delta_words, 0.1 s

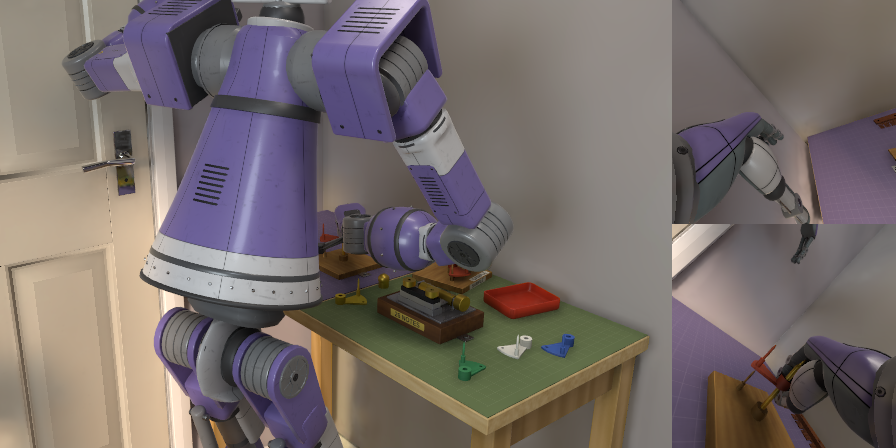R 29 559 1574, 5 75 65, -15 -64 75, 2, tips 14 36 124, 24 58 126, 6 49 124, -10 41 60. L -205 242 1741, 0 100 0, -55 0 -83, 96, tips 15 12 123, 21 -106 124, 4 -106 125, -13 -107 122. Base. Camera 1420, 0 32 95, 100 -1 0

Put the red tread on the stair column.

R right 1 down 4 near 2 cw 7 close 2t504502499i499495498m500500500r500500500 L right 0 B500500500
